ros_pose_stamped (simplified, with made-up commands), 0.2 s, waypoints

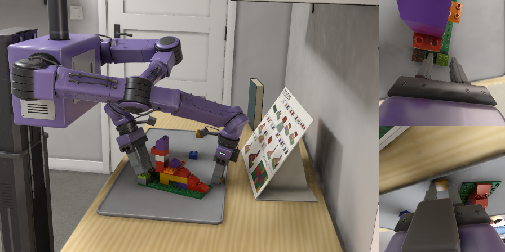R 579 -9 21, -21 2 -98, -11 -99 0, 31. L 345 -75 62, 41 -12 -91, -28 -96 0, 42. Base. Camera 688 -1427 655, -14 94 -31, 99 15 3
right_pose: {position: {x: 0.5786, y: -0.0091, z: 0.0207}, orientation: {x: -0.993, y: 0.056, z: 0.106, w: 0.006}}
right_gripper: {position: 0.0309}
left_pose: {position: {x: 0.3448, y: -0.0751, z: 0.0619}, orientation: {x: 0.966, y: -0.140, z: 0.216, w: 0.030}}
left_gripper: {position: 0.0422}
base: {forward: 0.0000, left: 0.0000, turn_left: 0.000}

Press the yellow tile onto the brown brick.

right_pose: {position: {x: 0.5787, y: -0.0092, z: 0.0235}, orientation: {x: -0.993, y: 0.056, z: 0.105, w: 0.006}}
right_gripper: {position: 0.0209}
left_pose: {position: {x: 0.3390, y: -0.0408, z: 0.0973}, orientation: {x: 0.967, y: -0.135, z: 0.213, w: 0.030}}
